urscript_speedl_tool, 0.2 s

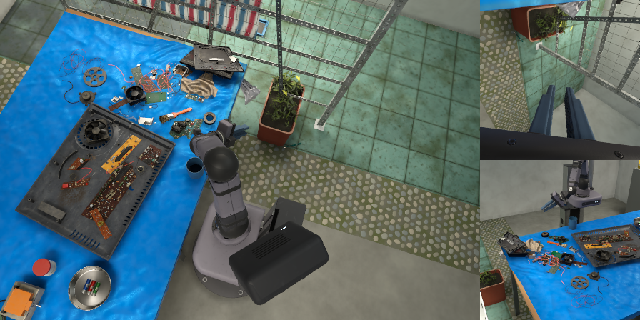R 108 1272 591, 60 61 51, 25 -75 61, 17. Camera 2151, 7 94 34, 100 -7 0

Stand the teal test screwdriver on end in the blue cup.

speedl(in_tool([-0.038, 0.074, 0.181, 0.03, 0.01, 1.02]), a=5)
rq_move(204)
